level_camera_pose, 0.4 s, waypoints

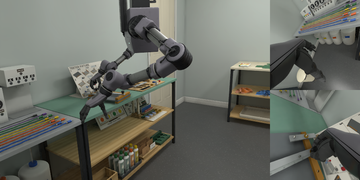R -355 465 1843, 2 100 -1, -96 1 -26, 17, tips 14 30 124, 22 62 125, 5 64 125, -12 43 56, -28 40 51. L -214 408 1018, 0 100 0, 99 0 17, 96, tips 15 12 123, 26 -105 124, 5 -106 125, -16 -106 122, -40 -102 103. Base. Camera 541, -1 26 97, 100 4 0
R411616711502600499404501474017t500500500i500500500m500500500r500500500l500500500 L446602504500600500599500517096t500500500i500500500m500500500r500500500l500500500 B500500500

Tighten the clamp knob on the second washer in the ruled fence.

R411617711500600500419500558002t503512496i500494498m500492497 L447602504
